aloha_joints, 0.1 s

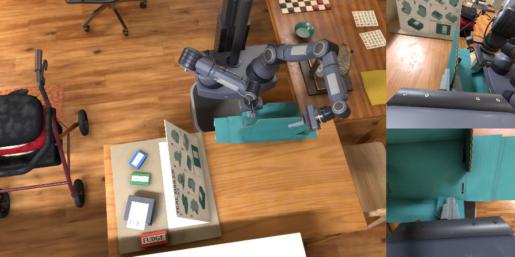R joints -2 28 45 102 -36 69 61, 388 -13 893, 7 10 -99, -1 -100 -10, 0. L joints 11 32 20 58 25 91 -82, 535 123 1053, -6 -82 -57, -100 2 8, 4. Torso joints 360. Base. Camera 1148 -443 2575, -39 7 -92, 14 99 2
[0.193, 0.564, 0.348, 1.020, 0.429, 1.587, -1.430, 0.03, -0.039, 0.496, 0.779, 1.788, -0.620, 1.201, 1.067, 0.00, 0.360, 0.000, 0.000, 0.000]

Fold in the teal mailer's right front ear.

[0.197, 0.565, 0.341, 1.051, 0.433, 1.560, -1.412, 0.00, -0.038, 0.496, 0.780, 1.786, -0.620, 1.203, 1.065, 0.00, 0.359, 0.000, 0.000, 0.000]
